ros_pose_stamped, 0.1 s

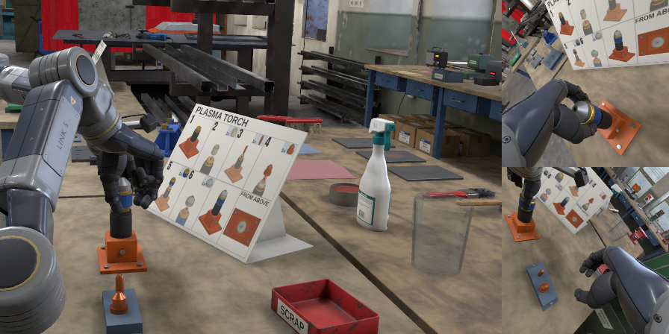R 453 -217 219, 4 1 -100, 97 24 4, 31, tips 15 24 124, 24 70 125, 6 70 125, -10 40 66, -21 39 60. L 568 58 139, 0 0 -100, -72 -70 0, 35, tips 15 -21 124, 23 -71 126, 6 -70 125, -10 -42 56, -22 -41 52. Base. Camera 26 -1096 527, 58 78 -25, 81 -59 4
right_pose: {position: {x: 0.4533, y: -0.2171, z: 0.2193}, orientation: {x: 0.616, y: 0.788, z: 0.017, w: 0.013}}
right_gripper: {position: 0.0306}
right_thumb: {thumb_x: 0.0149, thumb_y: 0.0243, thumb_z: 0.1245}
right_index: {index_x: 0.0236, index_y: 0.0699, index_z: 0.1252}
right_middle: {middle_x: 0.0064, middle_y: 0.0699, middle_z: 0.1252}
right_ring: {ring_x: -0.0097, ring_y: 0.0401, ring_z: 0.0662}
right_little: {little_x: -0.0215, little_y: 0.0390, little_z: 0.0597}
left_pose: {position: {x: 0.5679, y: 0.0582, z: 0.1390}, orientation: {x: -0.922, y: 0.388, z: -0.001, w: 0.000}}
left_gripper: {position: 0.0347}
left_thumb: {thumb_x: 0.0149, thumb_y: -0.0207, thumb_z: 0.1243}
left_index: {index_x: 0.0233, index_y: -0.0710, index_z: 0.1256}
left_middle: {middle_x: 0.0056, middle_y: -0.0699, middle_z: 0.1255}
left_ring: {ring_x: -0.0098, ring_y: -0.0420, ring_z: 0.0563}
left_little: {little_x: -0.0218, little_y: -0.0411, little_z: 0.0516}
base: {forward: 0.0000, left: 0.0000, turn_left: 0.000}

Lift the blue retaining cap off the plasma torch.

right_pose: {position: {x: 0.4530, y: -0.2173, z: 0.2194}, orientation: {x: 0.616, y: 0.788, z: 0.017, w: 0.014}}
right_gripper: {position: 0.0307}
right_thumb: {thumb_x: 0.0150, thumb_y: 0.0241, thumb_z: 0.1245}
right_index: {index_x: 0.0238, index_y: 0.0703, index_z: 0.1254}
right_middle: {middle_x: 0.0060, middle_y: 0.0696, middle_z: 0.1257}
right_ring: {ring_x: -0.0097, ring_y: 0.0409, ring_z: 0.0662}
right_little: {little_x: -0.0205, little_y: 0.0391, little_z: 0.0597}
left_pose: {position: {x: 0.5679, y: 0.0576, z: 0.1432}, orientation: {x: -0.921, y: 0.389, z: -0.001, w: 0.001}}
left_gripper: {position: 0.0199}
left_thumb: {thumb_x: 0.0191, thumb_y: -0.0599, thumb_z: 0.1092}
left_index: {index_x: 0.0208, index_y: -0.0480, index_z: 0.1184}
left_middle: {middle_x: 0.0049, middle_y: -0.0492, middle_z: 0.1165}
left_ring: {ring_x: -0.0098, ring_y: -0.0421, ring_z: 0.0560}
left_little: {little_x: -0.0212, little_y: -0.0407, little_z: 0.0521}
base: {forward: 0.0002, left: -0.0001, turn_left: -0.001}
